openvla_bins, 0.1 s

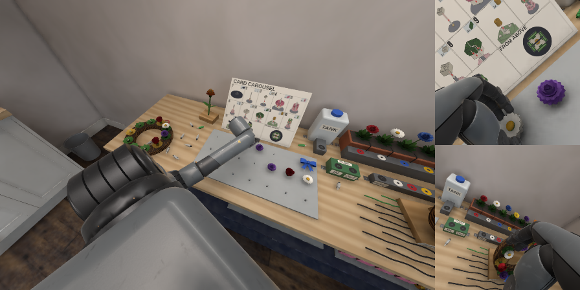R 552 121 198, 0 64 76, 71 -54 46, 96, tips 17 -13 122, 29 106 123, 6 107 125, -18 107 121. L 153 -16 810, 0 64 76, -47 67 -57, 35, tips 16 -22 123, 26 -74 125, 6 -73 124, -13 -40 60. Base. Head 45 50. Camera 649, 0 -64 -77

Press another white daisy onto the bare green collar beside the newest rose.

128 128 128 128 128 128 255 128 128 128 128 128 128 128 128 128 128 128 128 128 126 126 128 128 128 53 128 128 128 128 128 128 128 128 128 128 128 127 128 128 128 128 128
